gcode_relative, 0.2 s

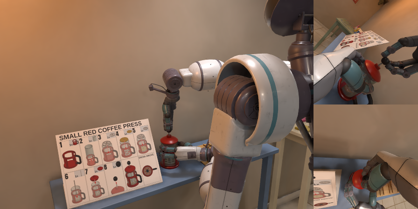R 637 242 206, -33 12 -94, 89 -29 -35, 17, tips 21 37 153, 34 72 154, 9 77 154. L 623 236 107, 93 34 -13, 35 -94 1, 81, tips 22 -9 153, 30 -107 155, 6 -112 155. Base. Camera -525 583 699, 93 -23 -29, -25 -97 -3

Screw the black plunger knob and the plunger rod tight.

T1 G91 G1 X1.0 Y-2.0 Z0.7 A0.1 B-0.2 C-19.8 S2.6
T1 M100 (thumb) -1.8 -9.9 3.9
T1 M100 (index) 0.8 3.8 1.0
T1 M100 (middle) 0.5 4.8 1.8
T2 G91 G1 X0.0 Y0.0 Z0.0 A0.0 B0.0 C0.0 S66.2
